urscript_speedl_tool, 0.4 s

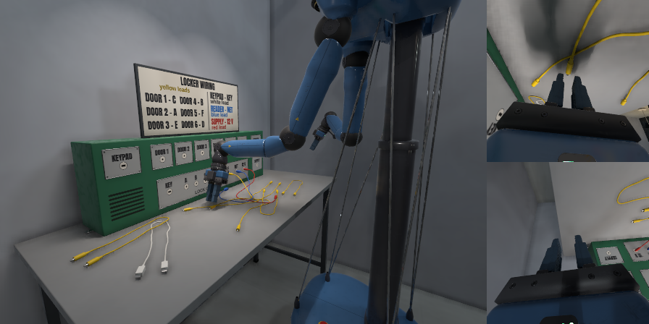R 461 168 1484, -42 88 21, -45 0 -89, 28. L -143 313 911, -20 92 -34, 85 0 -52, 19. Base. Camera 1157, 0 17 99, 100 2 0

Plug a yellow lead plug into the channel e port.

speedl(in_tool([0.000, 0.000, 0.000, 0.00, 0.00, 0.00]), a=5) # right
rq_move(178) # right
speedl(in_tool([0.019, 0.001, 0.062, 0.01, 0.00, 0.00]), a=5) # left
rq_move(203) # left
set_base([0.000, 0.000, 0.000])
